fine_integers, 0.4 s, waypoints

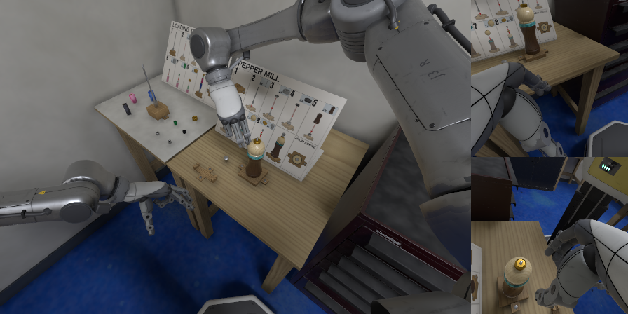R 572 -70 213, 7 -21 -97, -99 -10 -5, 57, tips 13 16 134, 26 90 136, 7 89 136, -11 44 71. L 400 145 63, -39 -28 -88, -59 81 0, 104, tips 9 10 133, 26 -111 135, 7 -113 135, -11 -43 71. Base. Camera 133 -6 623, 64 -7 -76, -11 -99 0
57245,-7040,21265,22269,-20309,2993,5687,1294,1617,13394,2568,8974,13553,675,8873,13551,-1071,4372,7135,40005,14515,6275,8154,-25263,2128,10370,876,1006,13296,2557,-11090,13537,669,-11250,13548,-1092,-4345,7126,0,0,0

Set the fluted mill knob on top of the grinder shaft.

58099,-5486,20221,25646,-17594,2797,3858,1389,2399,13397,2569,7761,13535,674,7677,13552,-1069,4372,7145,40009,14509,6276,8160,-25268,2117,10353,874,1023,13337,2576,-11277,13533,632,-11254,13592,-1091,-4338,7125,-8,-10,1
